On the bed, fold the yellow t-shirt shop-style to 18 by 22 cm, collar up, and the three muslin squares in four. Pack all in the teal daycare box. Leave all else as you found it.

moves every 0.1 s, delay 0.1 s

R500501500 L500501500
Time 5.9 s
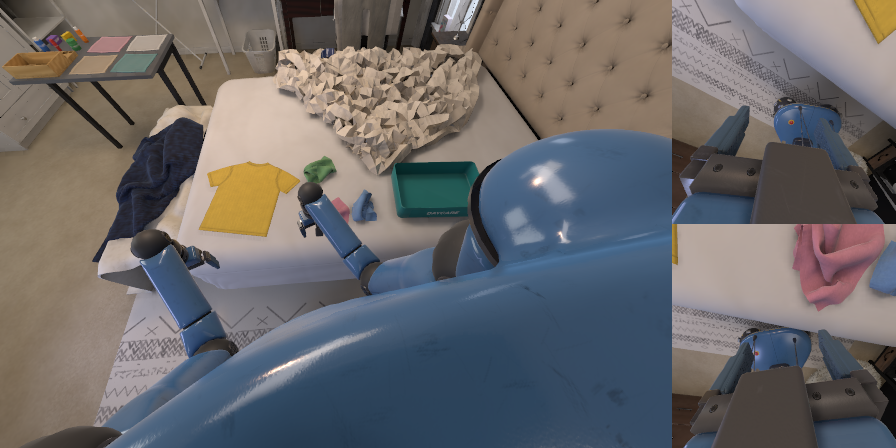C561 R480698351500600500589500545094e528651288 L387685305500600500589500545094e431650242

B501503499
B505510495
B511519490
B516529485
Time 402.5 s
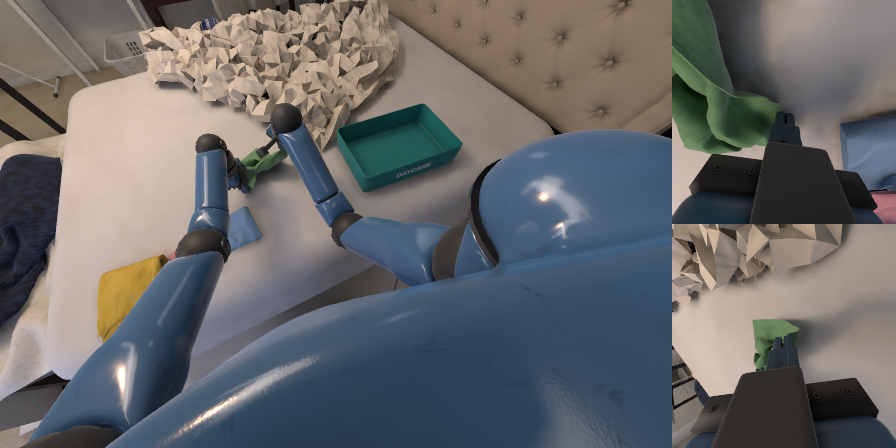C561 R454640402474582551578549462002e509634316 L416672379506599511505510401001e429614295

L500502500501500499500
L500500500
L500496500501499500500
L501492501502498500500
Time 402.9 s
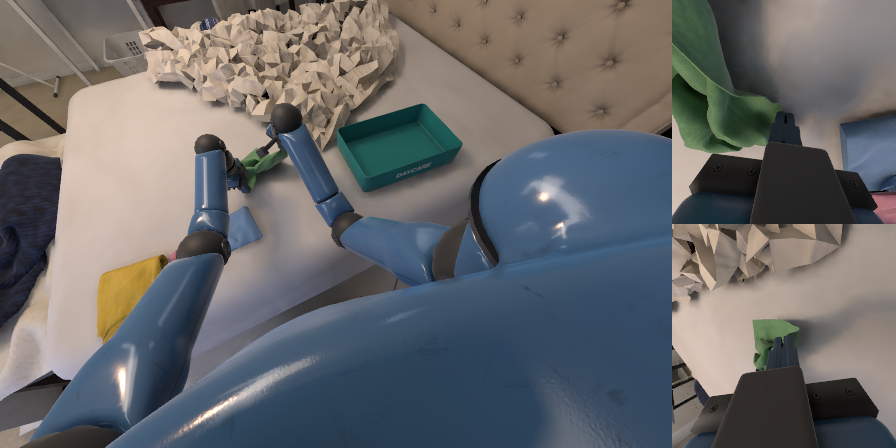C561 R454640402474582551578549462002e509634316 L416671379507599512505511401001e429615294

L502490501502497499500
L501489500502497499500
L501489500502498500500
L501491501502498500500
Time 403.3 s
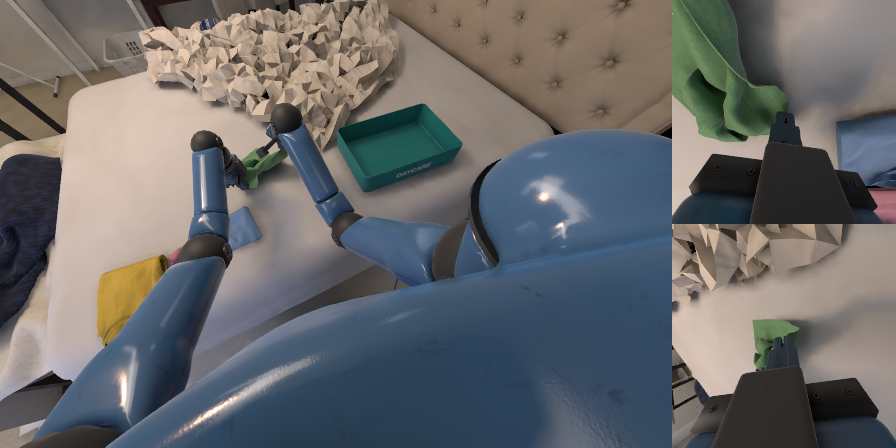C561 R454640402474582551578549462002e509634316 L416666379507599515509514401001e429617293

L501494501502498500500
L500497500
L500499500
hold
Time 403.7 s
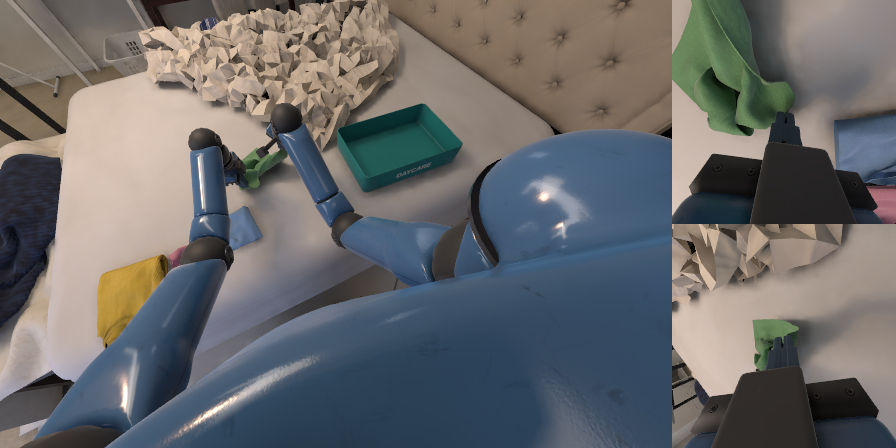C561 R454640402474582551578549462002e509634316 L417664379506598517511517402001e430618292

hold
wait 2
R500497500e499494502 L500497500e500495500
R500490500e499487502 L500490500e500489500
R500483500e499481502 L500483500e500482500
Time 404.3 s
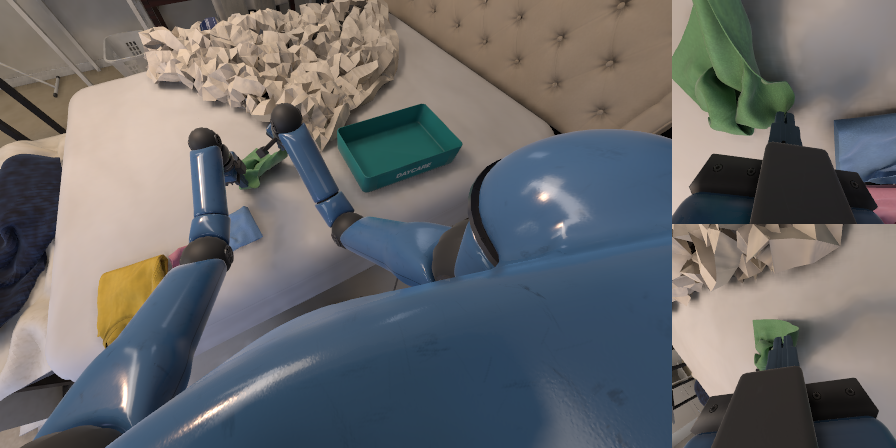C561 R454640402474582551578549462002e509633316 L417664379506598517511516402001e430618292

R501477499e498477503 L500478500e500479501
R501476499e498477503 L500476500e500478501
R500478500e498477503 L500477500e500479501
R500482500e499478502 L500481500e500479500
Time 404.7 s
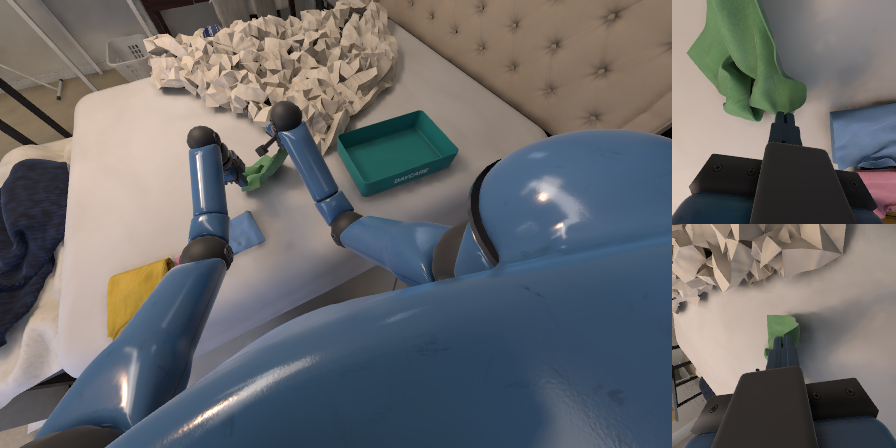C561 R454638402474582551578549462002e509633317 L417662379506598517511517402001e430618292

R500482500e499478502 L500482500e500479500
R500482500e499478502 L501482499e500479500
R500481500e499478502 L501481500e500479500
R500482499e499479501 L500482500e500479501
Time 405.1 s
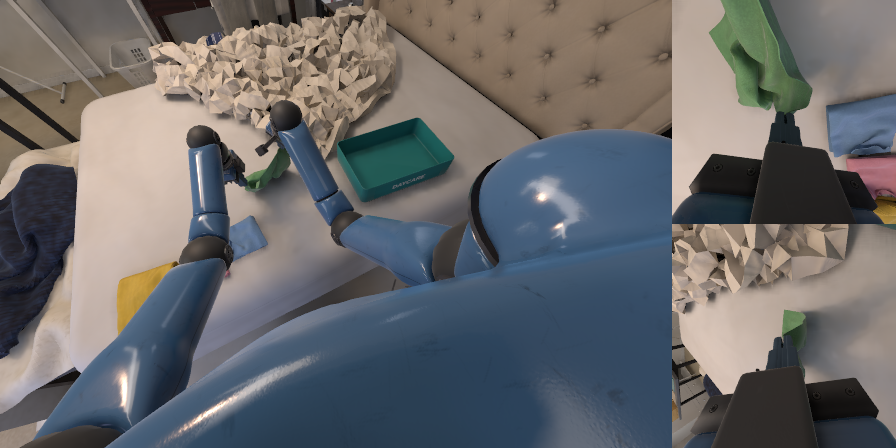C561 R454638403474582551578549462002e509633317 L417662379506598517511517402001e430618292

R500481499e499479502 L500481500e499479501
R500482500e499479501 L500482500e499480500
R500487500e500480500 L500487500e500481500
R500495500e500488500 Le500488500
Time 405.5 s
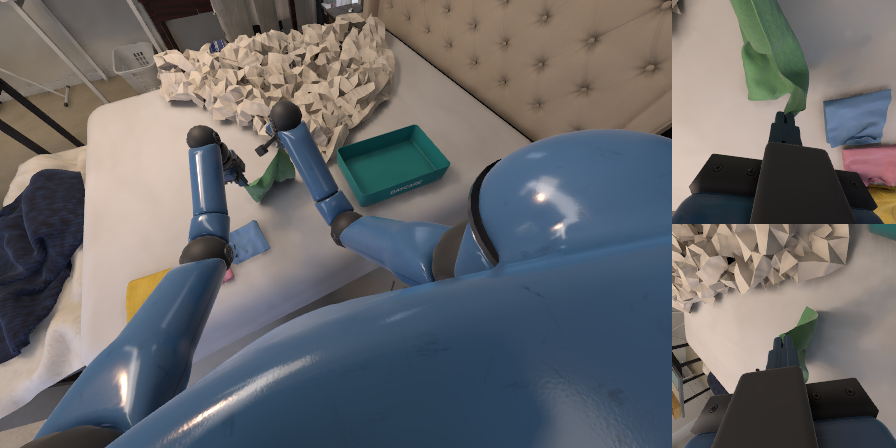C561 R454638402474582551578549462002e509633316 L417662379506598517511517402001e430618292

L500500500
R500501500
hold
hold
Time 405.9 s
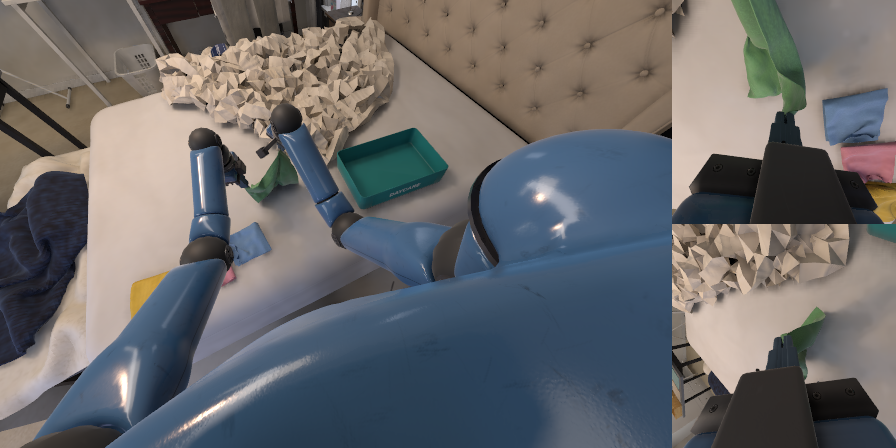C561 R454640402474582551578549462002e509634316 L417664379506598517511516402001e430618292

hold
hold
hold
hold
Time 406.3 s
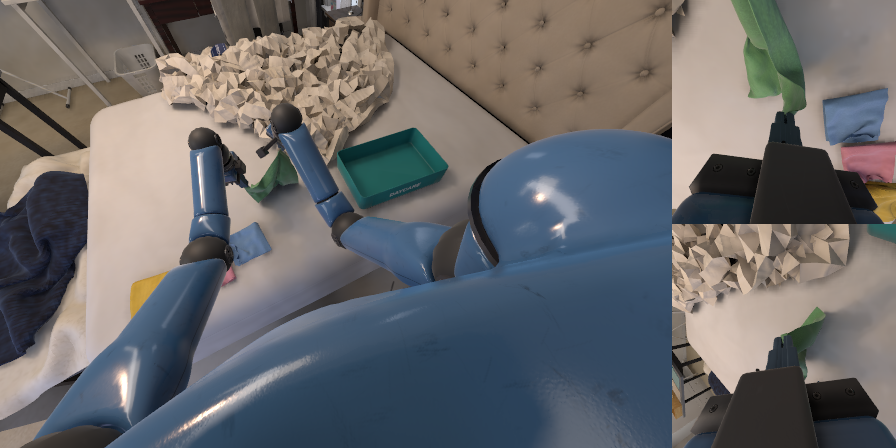C561 R454640402474582551578549462002e509633316 L417663379506598517511516402001e430618292

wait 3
R502499500500501501500 L501498499501499499500
R504498500499502502500 L501494498503497498500
R506497499498503503500 L502488497505496498500
R509495498498504505500 L504484497507494497500
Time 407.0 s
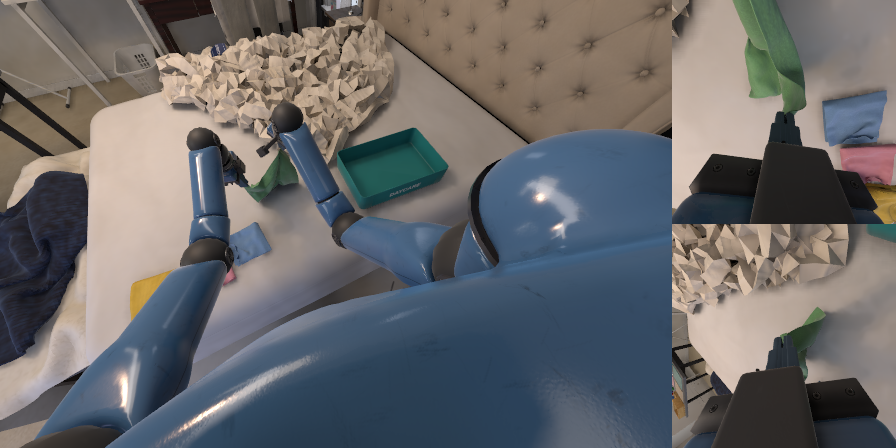C561 R455639402473582551577550461002e509634316 L417662379507598519513518403001e430619290

R512494497499506506500 L505481495508493496500
R513494497498506506500 L506480494508493496500
R513494496498506506500 L507480493508493496500
R514493495498506506500 L507480492509493496500
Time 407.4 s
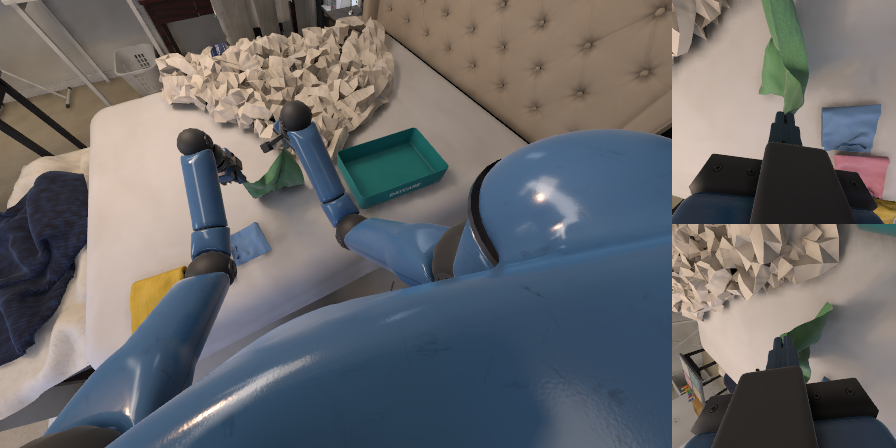C561 R459636401470581551570555454002e512635316 L419654377510594531524528407001e430626285

R514493493498506506500 L507481491509493496500
R514494492498506506500 L508482491508493496500
R515494492498506506500 L509483491508493496500
R515494491498506506500 L510483490508494496500
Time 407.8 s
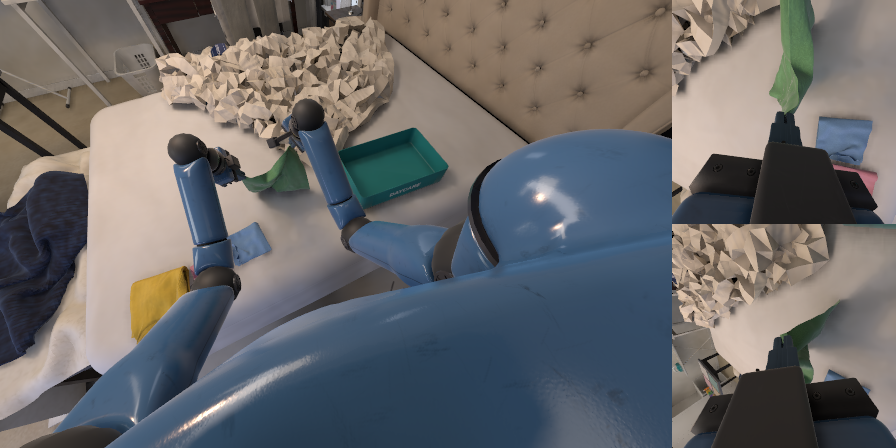C561 R465633399468579552560559446002e516637314 L422645373511589545536538415001e432632278

R515494489498506506500 L510484489508494496500
R515493488498506506500 L511484488508494496500
R516494486498505505500 L512484486508494497500
R517493486498505505500 L512484485508494497500
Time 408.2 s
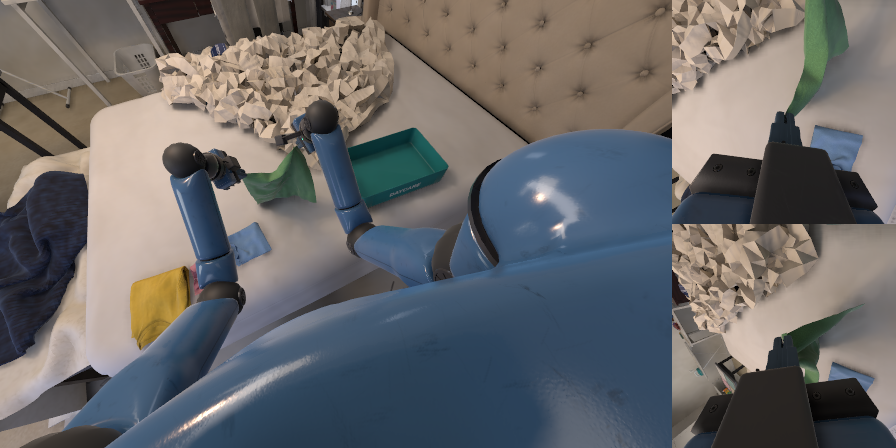C561 R472630394465578552549563439002e520640311 L427637368511582557546546424001e434637272

R519494485498505505500 L513485483508494497500
R519494484499505506500 L513486482508494497500
R519495483499505505500 L513487482508495497500
R519495483498505505500 L513489481507496498500
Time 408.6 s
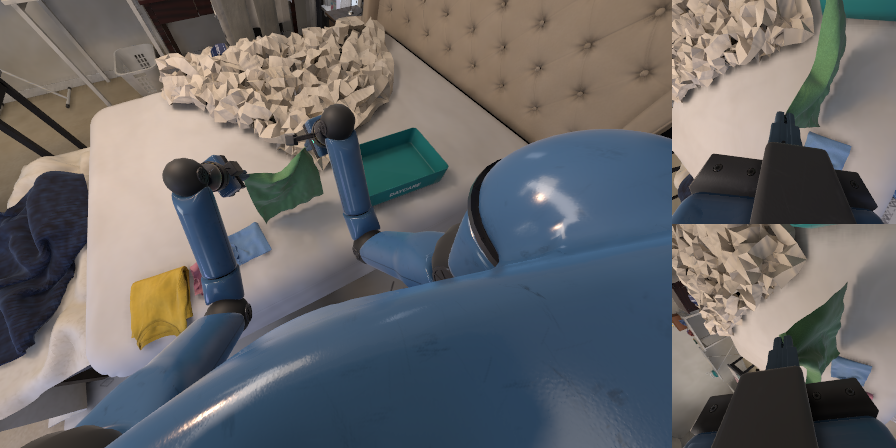C561 R480626387463576553539565435002e524643308 L432630361509574567555553435001e437643264

R519497483498505504500 L513493481506496498500
R518498483499504503500 L513495482505497498500
R517499482499503503500 L512496481504497499500
R516499482498503504500 L512497480504498499500
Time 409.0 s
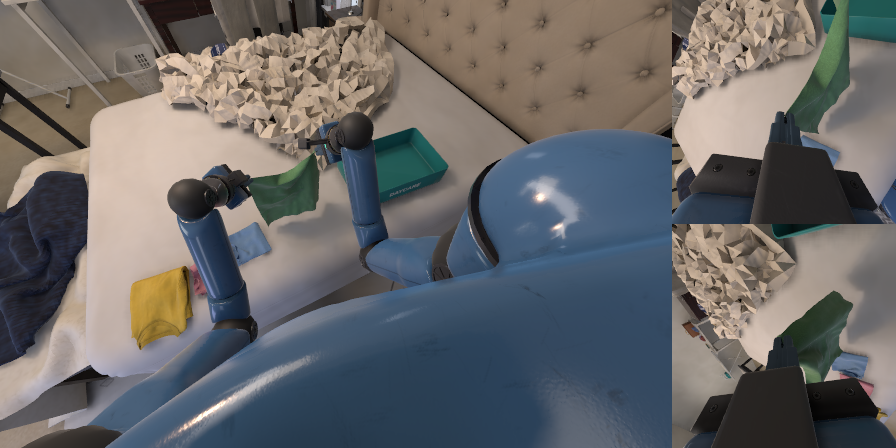C561 R488624380462574555530566431002e528646303 L438626353507566574561556444001e441647255

R515499480499503503500 L512497480504498499500
R514500479499503502500 L511498480503498500500
R512500480499502502500 L510499481503499500500
R510500483499502502500 L508500483502499500500
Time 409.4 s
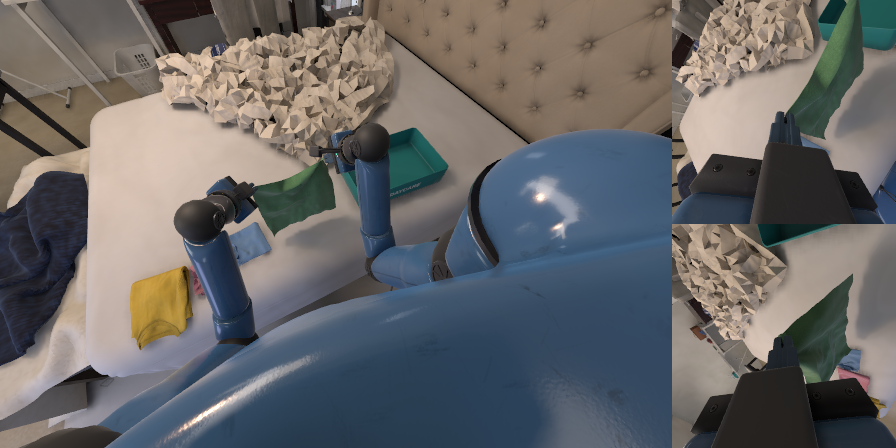C561 R495623371461574555524566429002e532649297 L443624344505562578563559449001e443650247

R508501487 L507501487501499500500
R505502492 L504501492501500500500
R502502496
hold
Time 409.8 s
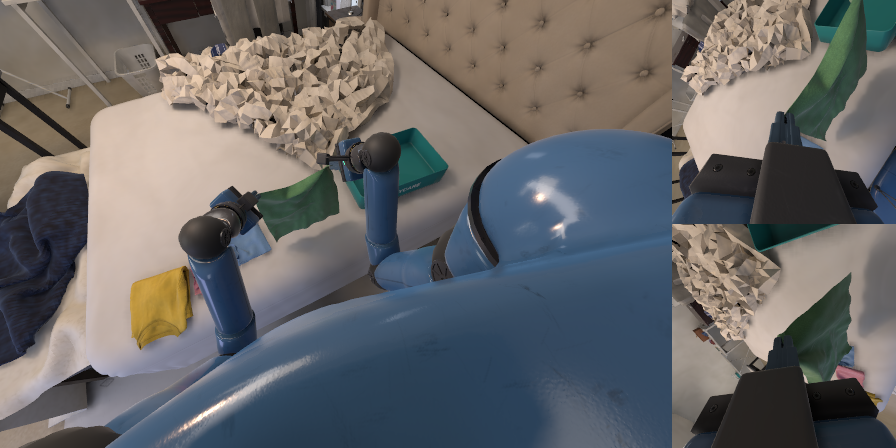C561 R498623365460573555522566428002e534650293 L446623338504560580563560452001e445652241

L500501500
hold
hold
R500501500500500501500
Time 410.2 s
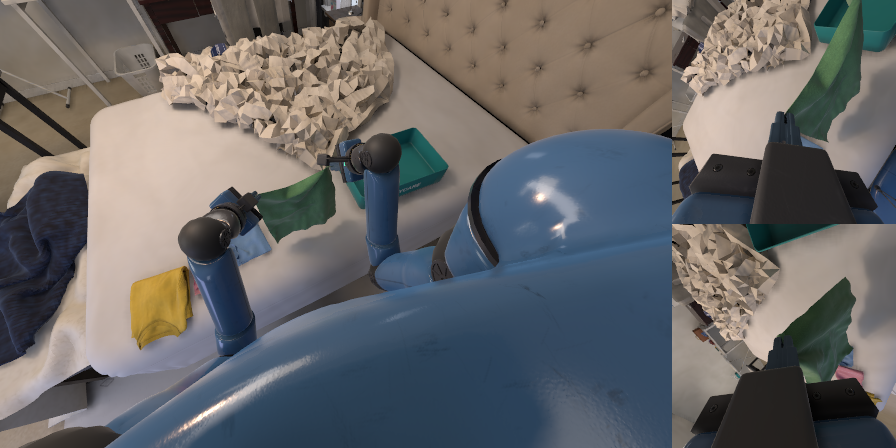C561 R499623365460573555522566428002e534650293 L446623338504560580563560451001e445652240

hold
hold
hold
hold
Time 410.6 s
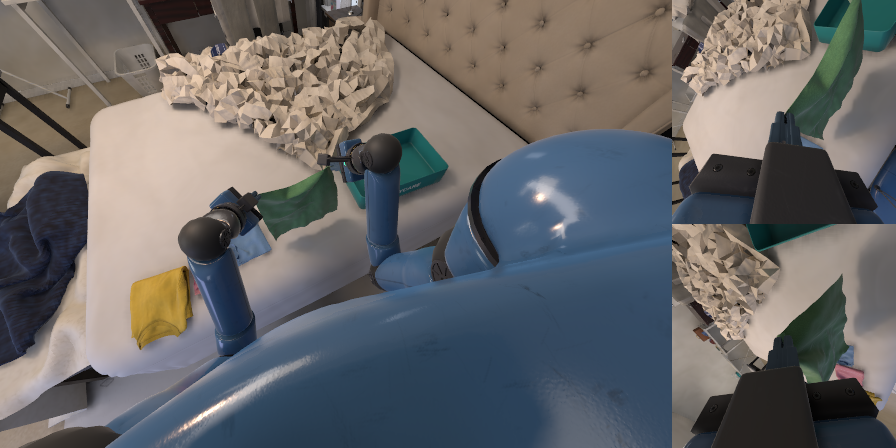C561 R499623365460573555521566428002e534650293 L446623338504560580563560451001e445652240

hold
hold
hold
hold
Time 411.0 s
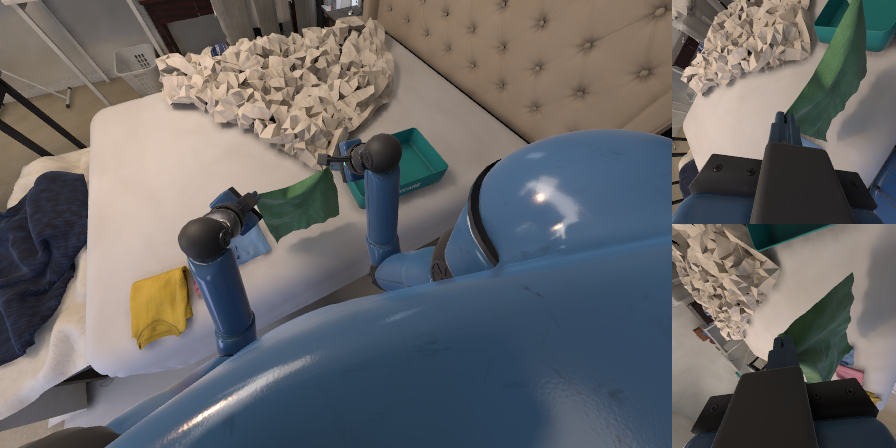C561 R499623365460573555521566428002e534650293 L446623338504560580563560451001e445652240

hold
hold
hold
hold
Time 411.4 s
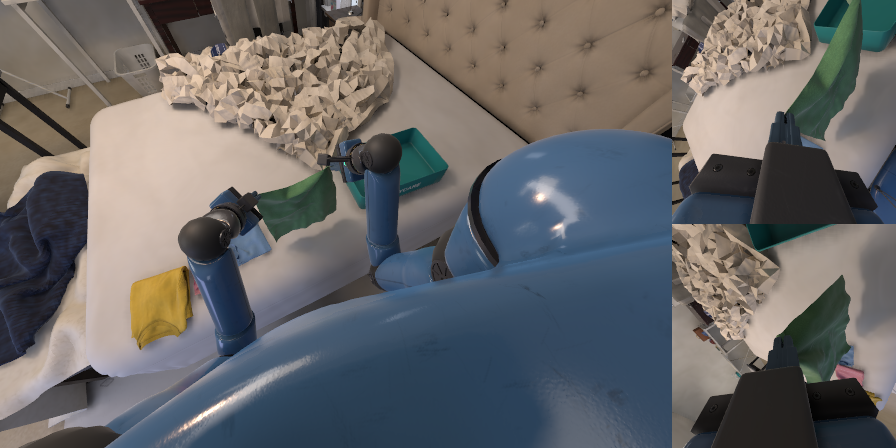C561 R499623365460573555521566428002e534650293 L446623338504560580563560451001e445652240

hold
hold
hold
hold
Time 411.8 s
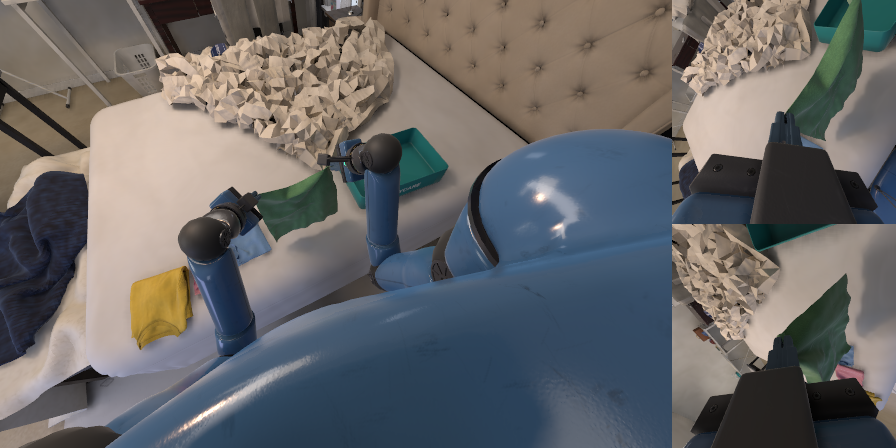C561 R499623365460573555521566428002e534650293 L446623338504560580563560451001e445652240

hold
hold
hold
hold
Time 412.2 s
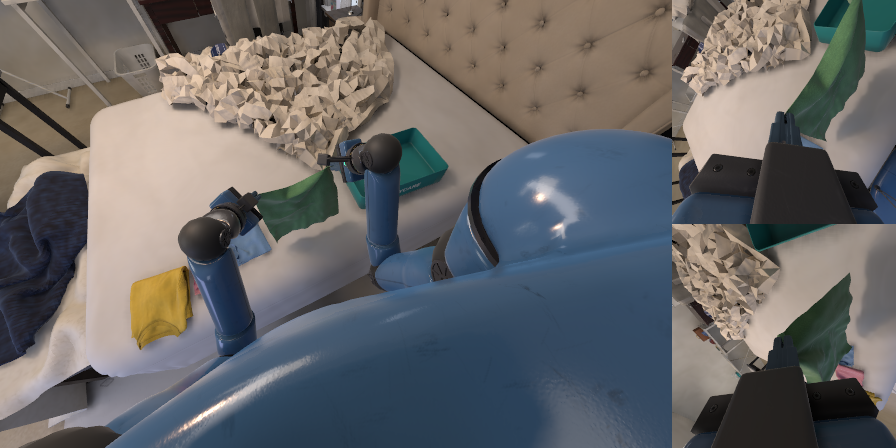C561 R499623365460573555521566428002e534650293 L446623338504560580563560451001e445652240

hold
hold
hold
hold
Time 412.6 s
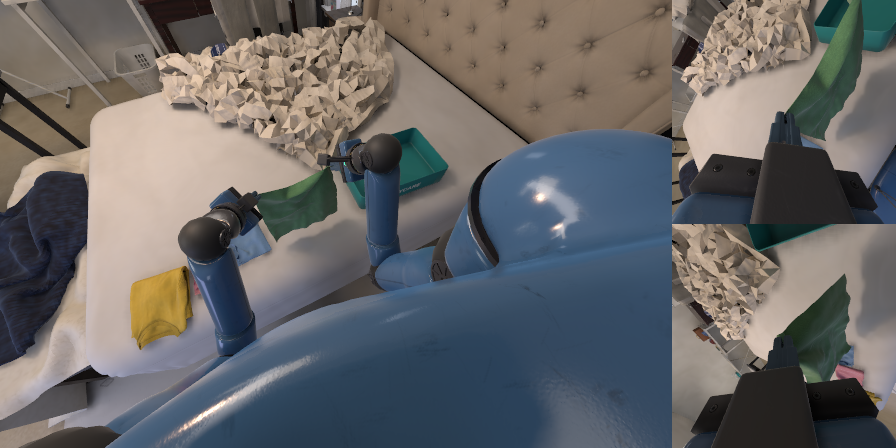C561 R499623365460573555521566428002e534650293 L446623338504560580563560451001e445652240

R500504500 L500505499
R500508500 L499509499
R501514501 L499514499499500500500
R501519502499500499500 L498518499498500499500
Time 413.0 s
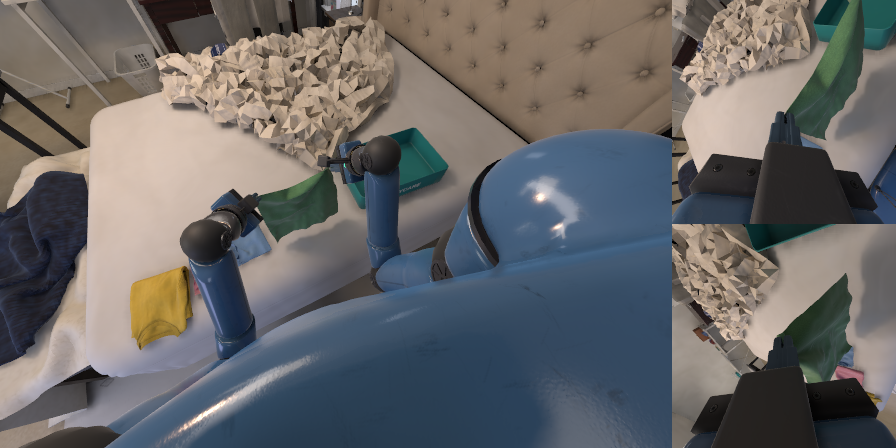C561 R499625365460573555521566428002e535651291 L445626337504560580563560451001e445652239

R502522502498501499500 L498521500498500499500
R501523503498501499500 L497523502497499499500
R498522507497500499500 L496523506497499499500
R495521511497500499500 L494522510497500499500
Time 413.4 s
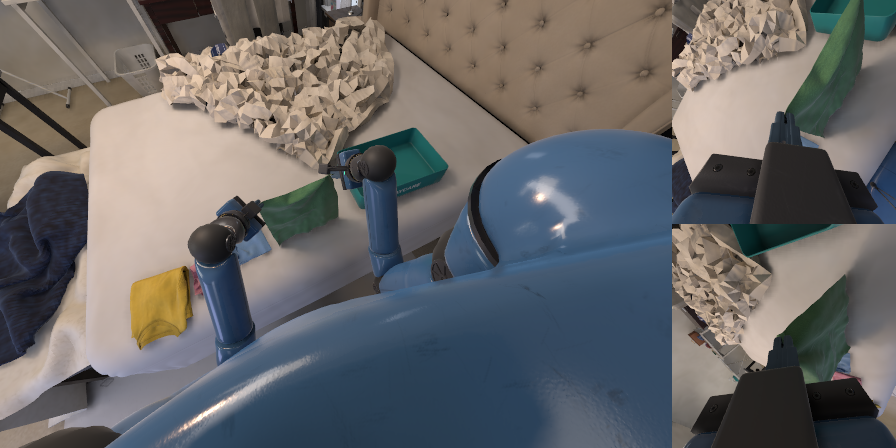C561 R499635366461575553522564426002e537652285 L444635338505563577565557449001e445653234

R493520514498500499500 L493520513498500499500
R492518515498500499500 L493518515498500499500
R491516515 L492517516498500499500
R492516515499500499500 L491516516499500499500
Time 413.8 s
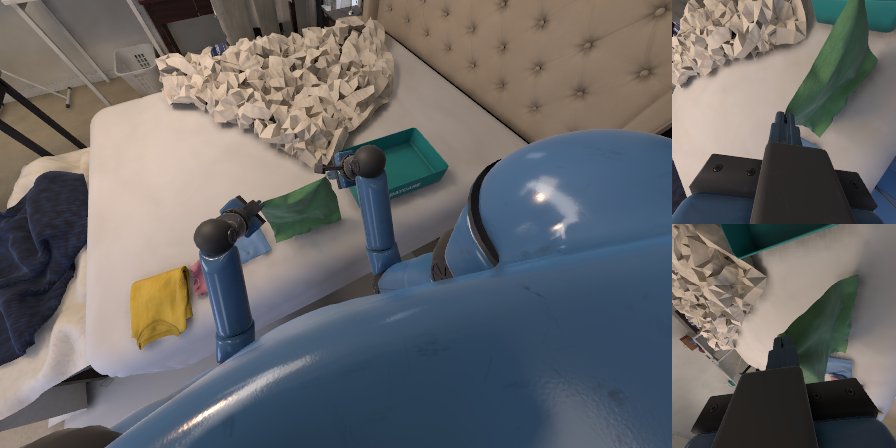C561 R496643372462578550523560424002e536652286 L441643344506566575565554447001e444653235

R492516516499500499500 L492516515499500499500
R492516517498500499500 L491516516498500499500
R492516516498500499500 L492516516498500499500
R492516515498500499500 L492517515498500499500
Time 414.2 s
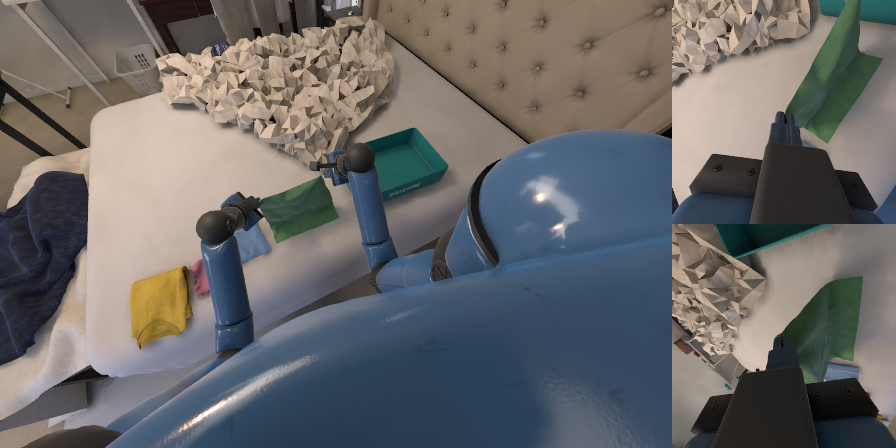C561 R492649380464580548524558422002e535651290 L438650351507568573566552446001e443652239

R492517515497500499500 L492517515497500499500
R492517515496501499500 L492517515497500498500
R492517515496501498500 L492517515497500498500
R492518515497500498500 L492518514496500498500
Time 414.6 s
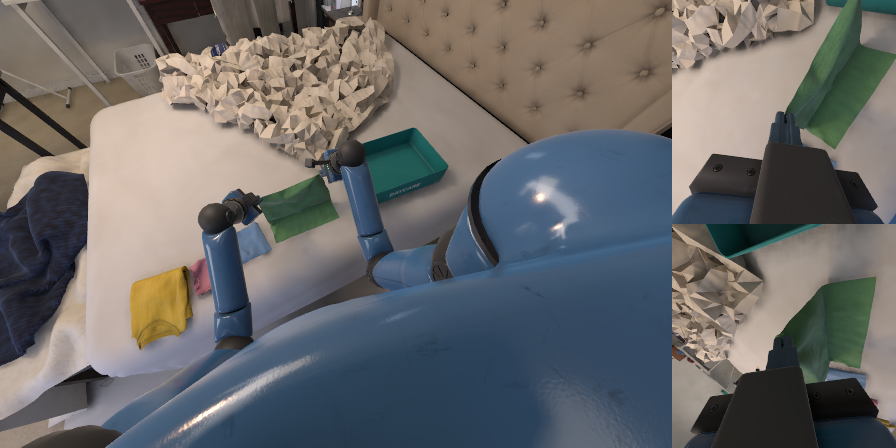C561 R489657386465583544525554419002e533650295 L434657358509571570567548443001e441651245

R492517515497500498500 L492517514496500498500
R493517514497500498500 L492517514497500499500
R493517515497500499500 L492517515497499499500
R492517515497500499500 L492517515497499498500
